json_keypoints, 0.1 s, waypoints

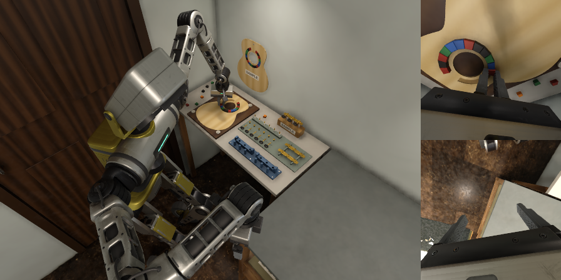R 428 -183 221, 0 0 -100, 0 100 0, 110. L 135 546 22, -12 13 -98, -97 -23 9, 13. Base. Camera 476 -446 950, -26 60 -76, 95 31 -8
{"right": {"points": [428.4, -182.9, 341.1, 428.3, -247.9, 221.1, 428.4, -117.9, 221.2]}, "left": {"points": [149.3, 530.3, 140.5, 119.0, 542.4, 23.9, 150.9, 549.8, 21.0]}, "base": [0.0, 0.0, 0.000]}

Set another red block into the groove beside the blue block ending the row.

{"right": {"points": [428.4, -182.7, 341.1, 428.3, -247.7, 221.1, 428.4, -117.7, 221.1]}, "left": {"points": [151.6, 530.5, 139.6, 128.0, 543.5, 22.3, 147.3, 548.3, 20.6]}, "base": [-0.1, 0.0, 0.000]}
